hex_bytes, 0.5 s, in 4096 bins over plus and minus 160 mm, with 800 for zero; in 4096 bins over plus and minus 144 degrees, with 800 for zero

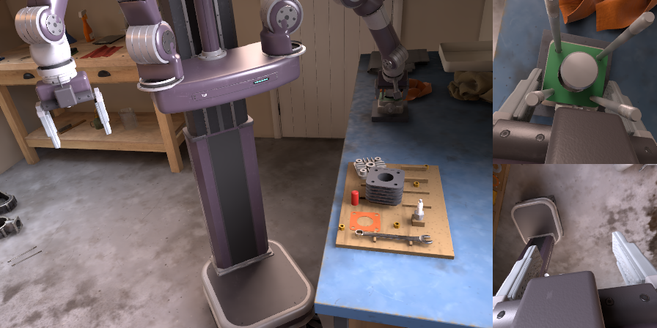R -394 341 764, 0 100 0, -93 0 -37, 94. L 457 618 1408, 16 82 55, 96 1 -28, 82. Base. Camera 706, -7 51 86, 99 13 0

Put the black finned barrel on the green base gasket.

8017FA7FE8008008000008BE7FC6F48008008000C0800800800
